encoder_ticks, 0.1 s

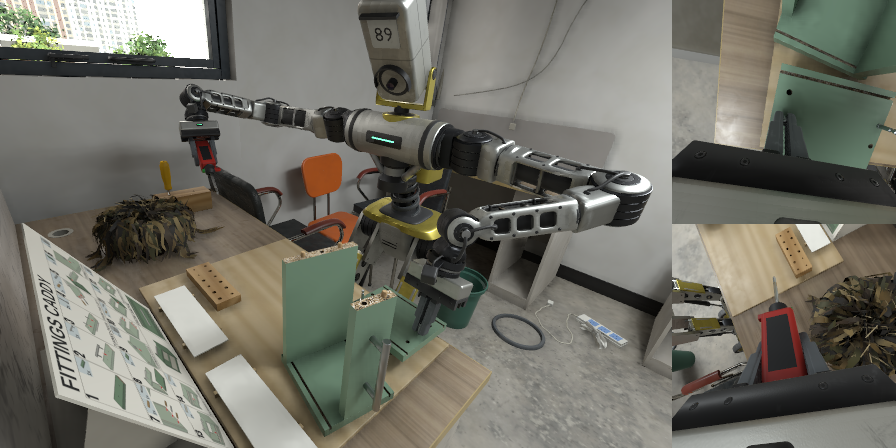R joints 70 85 -57 83 -61 94 -72, 403 -445 242, 15 53 -84, 96 -29 -1, 42. L joints 80 83 -97 127 69 -67 43, 370 324 81, 26 -2 -97, -11 -99 -1, 5. Torso joints 355. Base. Camera 869 530 533, -67 -60 -43, -69 72 6
2839,3020,1403,2990,1357,3116,1233,42,2963,2989,947,3493,2828,1287,2533,5,355,0,0,2048

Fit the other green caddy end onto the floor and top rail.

2840,3020,1404,2990,1358,3117,1233,32,2972,2967,964,3508,2857,1276,2476,0,356,0,0,2048
